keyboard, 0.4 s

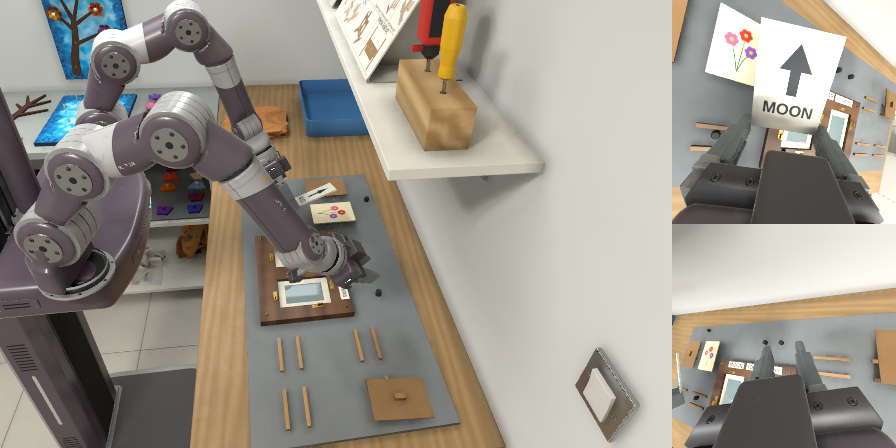R 86 715 748, 58 66 48, 40 27 -87, 32. L -95 788 1073, 48 84 -26, 19 -39 -90, 89. Base. Camera 1709, 2 62 78, 100 -3 0

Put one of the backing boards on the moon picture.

R> d47 f8 s100 k18 e13 l5 L> a12 f13 s4 i14 q2 j10 x6
